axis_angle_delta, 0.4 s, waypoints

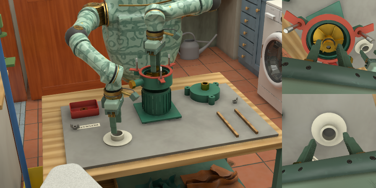R 645 -256 76, 0 1 -100, 92 -39 0, 70. L 491 -56 223, 0 -1 -100, 81 -59 0, 40. Base. Camera 1910 -436 836, -87 19 -45, 24 97 -4

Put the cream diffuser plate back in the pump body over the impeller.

right position: 0.0 0.0 0.0
left position: -0.1 0.1 0.0; rotation: 0.10 0.03 0.99 3.7; gripper: 0.0
base: 0.0 0.0 0.0
